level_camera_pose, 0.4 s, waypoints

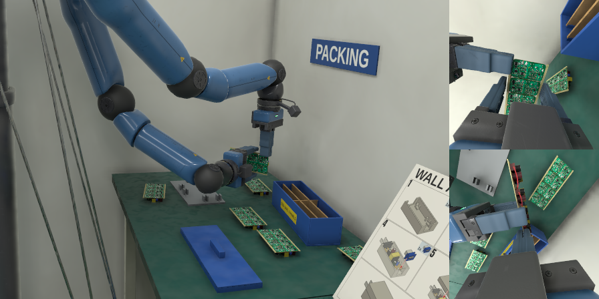R 136 360 1468, 0 100 1, 53 -1 85, 1. L 99 397 1491, 53 0 85, 0 100 0, 67. Base. Camera 511, 1 24 97, 100 -5 0
R534590617500600501553499585001 L525599623553500585500600500067 B500500500

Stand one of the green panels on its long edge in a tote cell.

R535590616500600500553500584000 L524599622553501585499600500078 B500499500
